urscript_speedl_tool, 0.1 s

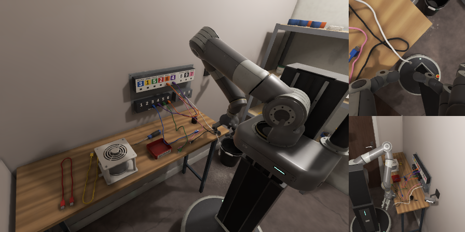R 372 689 856, -3 99 13, 97 6 -22, 30, tips 0 -28 157, 30 125 157, 0 24 160, -30 125 157. Base. Camera 1562, 4 55 84, 100 -7 0

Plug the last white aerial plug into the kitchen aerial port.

speedl(in_tool([0.003, 0.012, 0.000, 0.12, 0.03, 1.07]), a=5)
rq_move(211)
set_thumb([0.000, 0.024, 0.005])
set_index([0.000, 0.000, 0.000])
set_middle([0.000, 0.000, 0.000])
set_ring([0.000, 0.000, 0.000])
set_base([0.000, 0.000, 0.00])
